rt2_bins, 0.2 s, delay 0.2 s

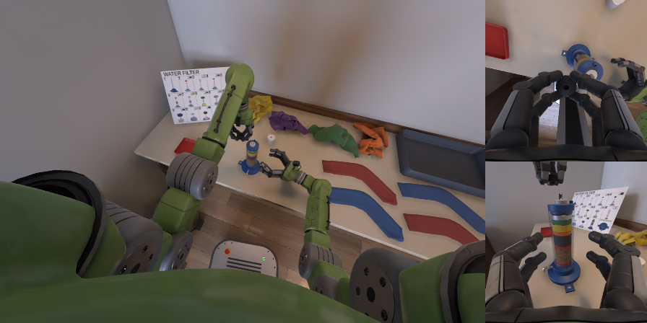R 526 -37 134, 43 90 0, 90 -43 0, 69, tips 18 -43 147, 18 43 146, -18 43 146, -18 -43 146. L 552 94 252, 0 -1 -100, 2 -100 1, 9, tips 18 12 146, 18 -13 146, -18 -13 146, -18 12 146. Base. Camera 101 10 788, 52 9 -85, 16 -99 0

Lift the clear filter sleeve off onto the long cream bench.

0 135 151 131 128 128 128 114 128 128 128 128 128 128 128 128 128 128 128 128 128 157 111 128 128 122 255 128 127 128 128 130 128 128 130 127 128 126 127 128 128 128
